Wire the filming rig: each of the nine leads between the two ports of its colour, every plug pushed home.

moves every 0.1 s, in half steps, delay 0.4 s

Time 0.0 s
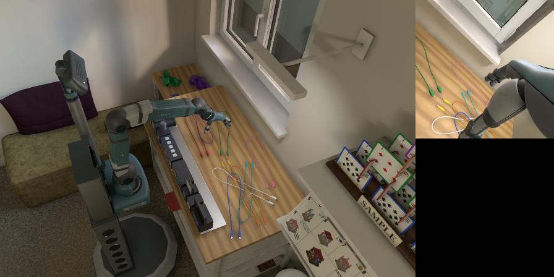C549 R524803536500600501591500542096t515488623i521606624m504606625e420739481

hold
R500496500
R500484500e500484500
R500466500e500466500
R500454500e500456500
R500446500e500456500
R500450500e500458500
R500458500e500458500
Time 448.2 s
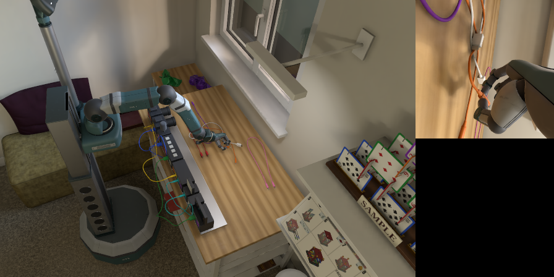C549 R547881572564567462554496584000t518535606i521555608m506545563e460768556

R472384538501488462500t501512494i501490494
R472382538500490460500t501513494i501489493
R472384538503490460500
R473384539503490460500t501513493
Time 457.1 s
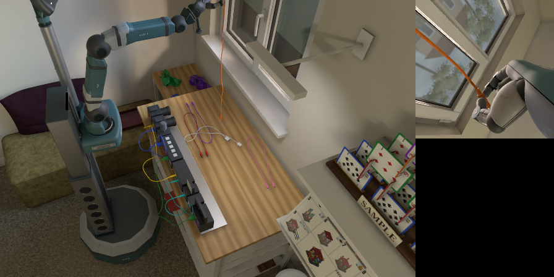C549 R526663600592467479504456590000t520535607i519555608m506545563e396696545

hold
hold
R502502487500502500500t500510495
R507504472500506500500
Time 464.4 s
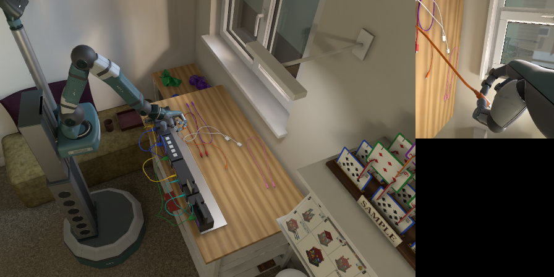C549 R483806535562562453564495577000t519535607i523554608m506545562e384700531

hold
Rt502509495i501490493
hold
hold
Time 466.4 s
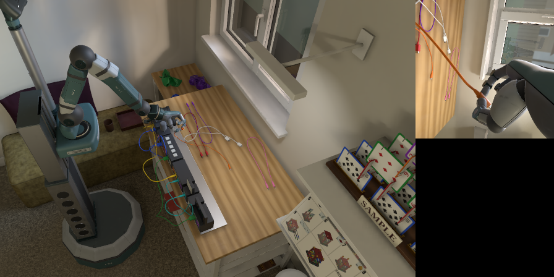C549 R482806535562563453564495577000t519535607i521555608m506545562e382700531

hold
hold
R500518494508506506500t501508497i501491494
R501540486515514514500t500506497i500493495
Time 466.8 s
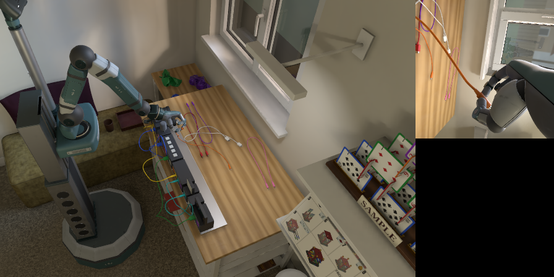C549 R482806535562563453564495577000t520535607i520555608m506545562e382700531

R504564475523522520500t500505498i499494496
R505582469530530525500t500504498i498495497
R503590468532534528500i501497498m500500501
R502592466532536528500i501496498
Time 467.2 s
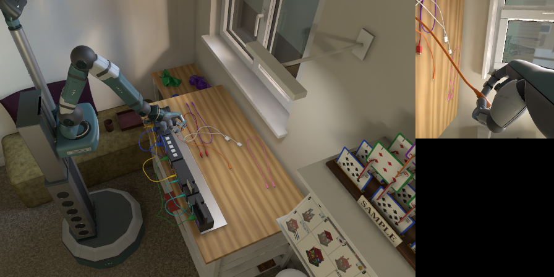C549 R482808534560565453565495576000t520535607i521555608m506545562e383700531

R502592466531536526500t500505498
R503590468527536524500
R502580475519526518500i501495497
R500566479511516509500
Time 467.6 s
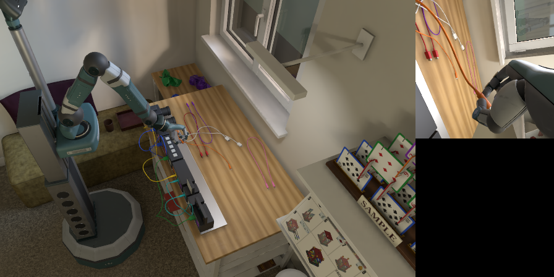C549 R482828528534585460582494557001t519534607i519555608m506545563e395706529

R498558483505510503500
R497556487t499503499i500497498
R499554490500502500500t499502499i500498499m500499502
R499554490500502500500m500499503
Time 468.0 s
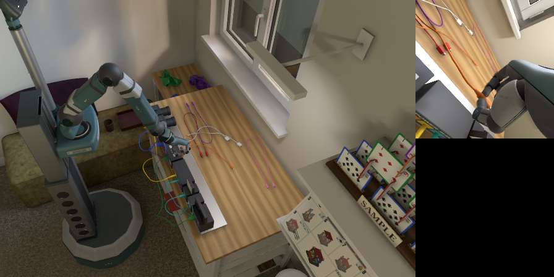C549 R481846522512595470593500536001t519535607i519555608m506545563e408716526

R499550490m500499504
R499542490
R498534494
R499526498
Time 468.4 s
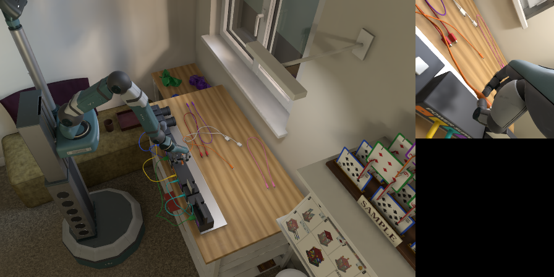C549 R481857519510595471595500532001t518534607i519555608m506545563e416725524

R500520500497496497500
R500516500492490497500
R498510501483482493500
R498504504477474489500
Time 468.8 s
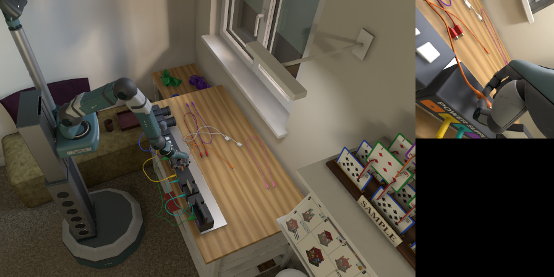C549 R481868518509595471595500532000t518534607i519555608m506544567e421732522

R498502504474470486500
R497504503471470485500t500503499i500497498
R496504501471472483500i500496498
R496504501472474480500t501504499m500500499
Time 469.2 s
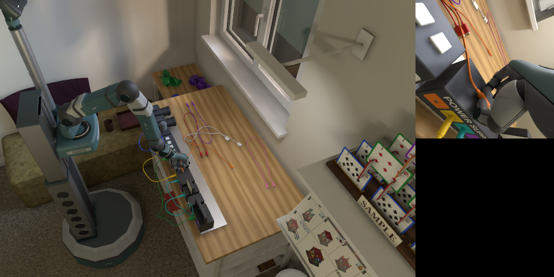C549 R481870517515593466592500539001t518534607i519555608m506544567e423735523

R496504501477480483500t501504498m500500498
R497504500484486488500t501505498i501495497m500500497
R497504500491492492500
Rm500501498
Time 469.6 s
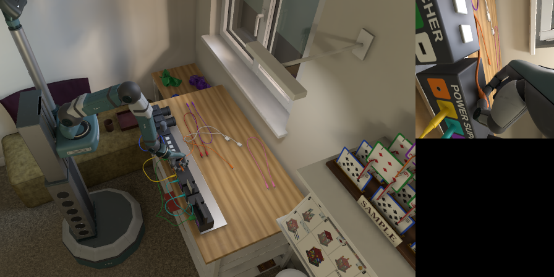C549 R481870518534581453582500557001t518534607i519556608m506544567e425738524

Rm500501498
hold
hold
Rt500506498i501493497
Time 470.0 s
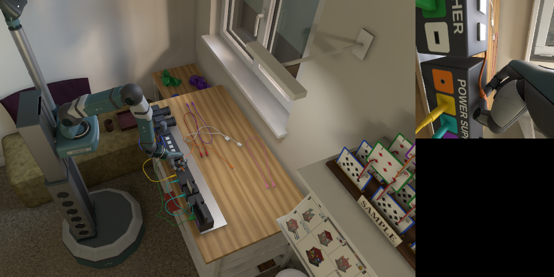C549 R481869518547570447575500566001t518534607i519556608m506544565e427742525

Rt501510495i502490494m500500501
Rt501513494i502487493
hold
Rm500500499
Ri500488492
R497508500
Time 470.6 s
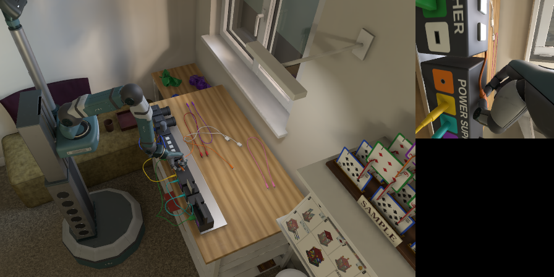C549 R481869518547570447575500566001t518535607i519556608m506545563e427742525

R497508500
hold
hold
hold
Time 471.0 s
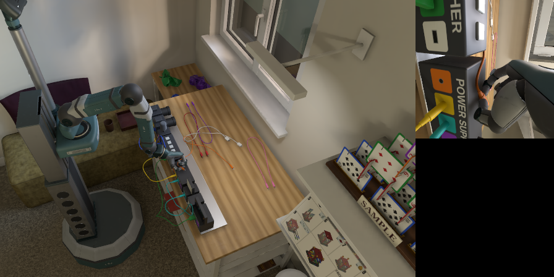C549 R482869518547570447575499566000t517535607i522555608m506545563e427742525

hold
hold
R497496497
R495488497t504513493
R490474495497498503500t503511494i501489493
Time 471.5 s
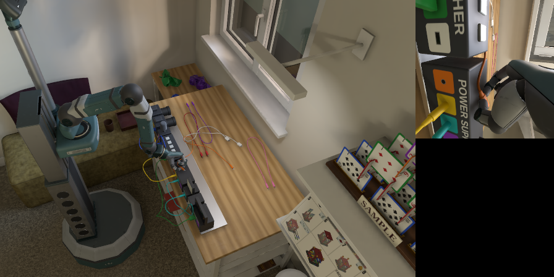C549 R481869518547570447575500566001t517535607i520556608m506545563e427742525

R485464495491494505500t503507496i501492495
R473468494480486510500t501505498i499494496
R466474492469476514500i497494496
R462480493463470519500
